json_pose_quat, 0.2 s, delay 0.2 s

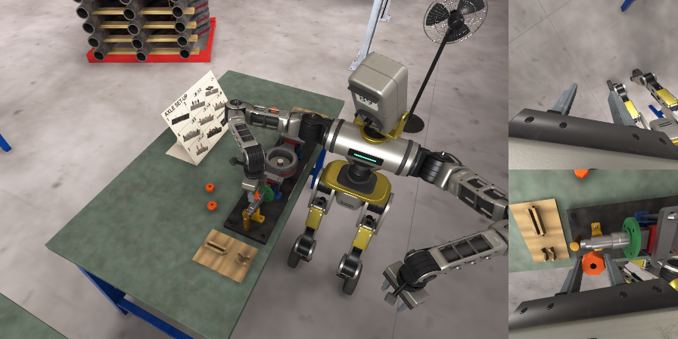R 323 -321 1017, -1 0 -100, -99 -15 1, 39. L 462 219 1007, 0 0 -100, -61 -79 0, 58. Base. Camera 954 8 1933, -60 -31 -74, -47 88 1
{"right": {"position": [0.323, -0.321, 1.017], "rotation": [0.003, 0.757, -0.653, -0.001], "gripper": 0.039}, "left": {"position": [0.462, 0.219, 1.007], "rotation": [0.002, -0.947, 0.323, -0.001], "gripper": 0.058}, "base": [0.000, 0.000, 0.000]}

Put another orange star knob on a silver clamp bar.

{"right": {"position": [0.321, -0.322, 1.017], "rotation": [0.003, 0.757, -0.653, 0.000], "gripper": 0.000}, "left": {"position": [0.462, 0.217, 1.007], "rotation": [0.002, -0.946, 0.323, -0.001]}, "base": [-0.021, 0.002, -0.187]}
